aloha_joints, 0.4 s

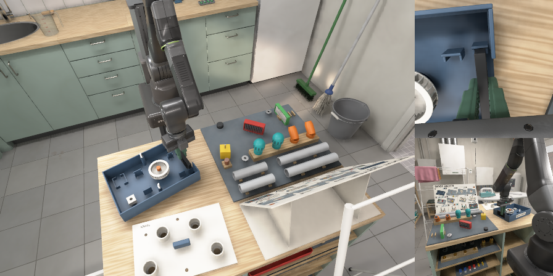R joints -4 35 102 0 43 -9, 483 -39 50, 1 0 -100, -22 98 0, 11. Torso joints 467. Base. Camera 1084 -108 800, -64 19 -74, 33 94 -5
[-0.063, 0.608, 1.773, -0.003, 0.753, -0.156, 0.10, 0.467, 0.000, 0.000, 0.000]

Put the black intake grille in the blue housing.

[-0.064, 0.610, 1.774, -0.004, 0.754, -0.155, 0.20, 0.467, 0.000, 0.000, 0.000]
